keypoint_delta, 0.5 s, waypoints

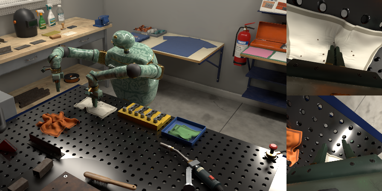R -570 913 1825, 0 100 1, -18 -1 98, 44. L -319 1011 1766, 0 100 0, -83 0 56, 3. Base. Camera 1026, 0 47 88, 100 -1 0

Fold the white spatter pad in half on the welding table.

R500500500 L502453500502499497495499502 B500500500
